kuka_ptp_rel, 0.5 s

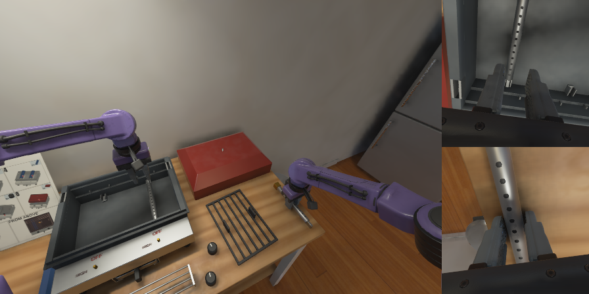R joints 92 22 59 67 -62 -75 28, 608 -174 775, 7 -8 -99, -60 79 -11, 27. L joints 151 61 23 108 -42 -88 91, 466 365 964, 0 0 -100, -60 80 0, 29. Torso joints 719. Base. Camera 133 19 1443, 74 17 -65, 22 -98 0

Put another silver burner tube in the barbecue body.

R: PTP_REL {A1 3.42, A2 2.24, A3 1.91, A4 3.69, A5 1.53, A6 -4.39, A7 2.29}
R: GRIP(0.2)
L: PTP_REL {A1 0.25, A2 0.20, A3 -0.15, A4 0.23, A5 -0.14, A6 -0.05, A7 0.11}
